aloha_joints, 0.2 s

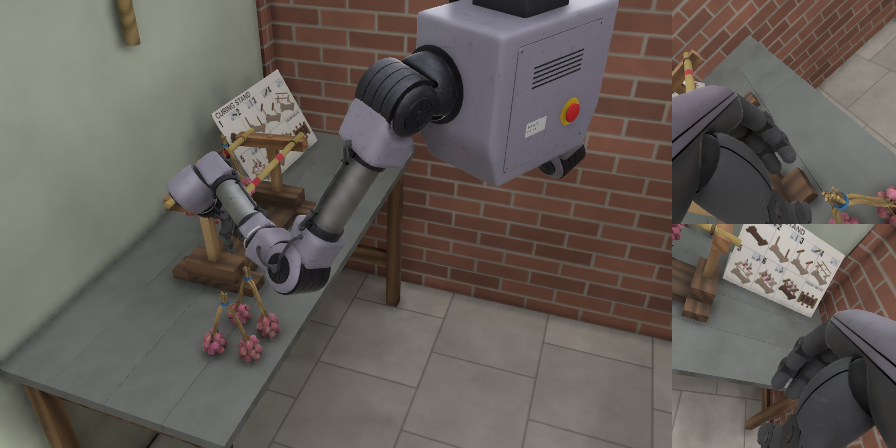R joints 5 21 121 21 -88 7, 480 -330 360, -1 2 -100, 100 9 -1, 30, tips 15 24 124, 22 69 125, 5 69 125, -13 70 122, -33 70 110. L joints 10 26 98 60 -90 -59, 463 316 257, 0 0 -100, -37 93 0, 34, tips 15 -22 125, 23 -71 125, 5 -71 125, -13 -72 122, -33 -72 110. Torso joints 636. Base. Camera -647 854 1121, 67 -49 -56, -61 -79 -3
[0.170, 0.453, 1.719, 1.041, -1.564, -1.038, 0.36, 0.015, -0.022, 0.125, 0.023, -0.071, 0.125, 0.005, -0.071, 0.125, -0.013, -0.072, 0.122, -0.033, -0.072, 0.110, 0.096, 0.358, 2.116, 0.374, -1.536, 0.120, 0.31, 0.015, 0.024, 0.124, 0.022, 0.069, 0.125, 0.005, 0.069, 0.125, -0.013, 0.070, 0.122, -0.033, 0.070, 0.110, 0.636, 0.000, 0.000, 0.000]

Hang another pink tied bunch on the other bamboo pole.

[0.146, 0.443, 1.721, 1.046, -1.564, -1.079, 0.36, 0.015, -0.022, 0.125, 0.023, -0.072, 0.125, 0.005, -0.072, 0.125, -0.013, -0.072, 0.122, -0.034, -0.072, 0.110, 0.095, 0.359, 2.116, 0.374, -1.535, 0.121, 0.31, 0.015, 0.024, 0.124, 0.023, 0.069, 0.125, 0.005, 0.069, 0.125, -0.013, 0.070, 0.122, -0.032, 0.069, 0.109, 0.636, 0.000, 0.000, 0.000]
